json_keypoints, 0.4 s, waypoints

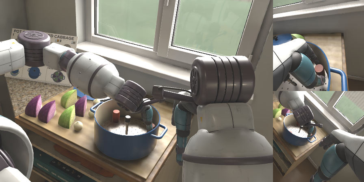R 450 -453 295, 1 0 -100, 92 39 1, 119, tips 21 -14 152, 30 130 154, 6 130 154. L 705 -271 91, 17 -30 -94, -87 -49 0, 25, tips 21 -27 153, 22 -90 155, 9 -54 92. Base. Camera -23 -551 672, 79 39 -48, 48 -87 9
{"right": {"points": [449.5, -453.0, 415.2, 386.1, -479.6, 294.8, 514.2, -425.7, 295.6], "thumb": [21.3, -13.7, 151.9], "index": [29.9, 129.7, 153.6], "middle": [5.8, 130.3, 154.5]}, "left": {"points": [684.2, -235.5, 203.8, 685.2, -282.2, 91.1, 724.1, -260.1, 91.1], "thumb": [21.3, -26.8, 153.5], "index": [22.1, -89.8, 155.2], "middle": [8.9, -54.1, 92.3]}, "base": [0.0, 0.0, 0.000]}

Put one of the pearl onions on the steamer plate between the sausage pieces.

{"right": {"thumb": [21.2, -13.5, 151.9], "index": [30.0, 129.5, 153.6], "middle": [5.7, 130.2, 154.5]}, "left": {"points": [684.7, -216.2, 254.0, 682.2, -263.5, 140.8, 726.6, -238.2, 140.8], "thumb": [21.3, -21.2, 153.5], "index": [21.1, -94.3, 155.2], "middle": [8.8, -54.2, 92.6]}, "base": [-0.5, 0.0, 0.000]}
